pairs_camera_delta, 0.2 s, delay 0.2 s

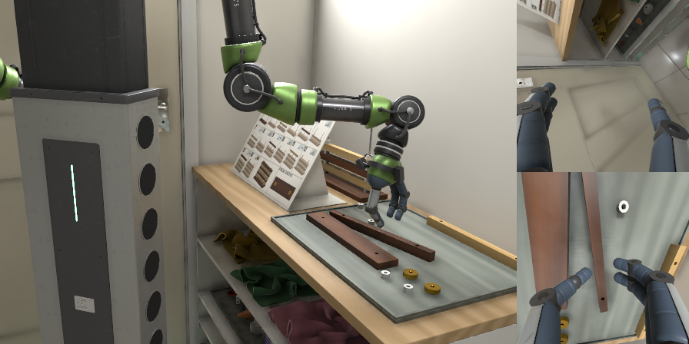R 294 102 1120, 15 91 39, 78 -35 52, 31, tips 0 -25 145, 12 23 146, -12 23 146. L -418 13 1398, 33 43 84, -30 89 -34, 126, tips 0 75 145, 12 -74 147, -12 -74 147. Base. Camera 475, 2 -96 -28

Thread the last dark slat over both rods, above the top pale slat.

R: position x=-10 y=-3 z=+12 rotation rx=+0.4 ry=-0.1 rz=+0.2 grip=-1 thumb thumb_x=+0 thumb_y=+0 thumb_z=+0 index index_x=+0 index_y=+0 index_z=+0 middle middle_x=+0 middle_y=+0 middle_z=+0 | L: position x=+0 y=+0 z=+0 thumb thumb_x=+0 thumb_y=+0 thumb_z=+0 index index_x=+0 index_y=+0 index_z=+0 middle middle_x=+0 middle_y=+0 middle_z=+0 | base forward=+0 left=+0 turn_left=+0.0
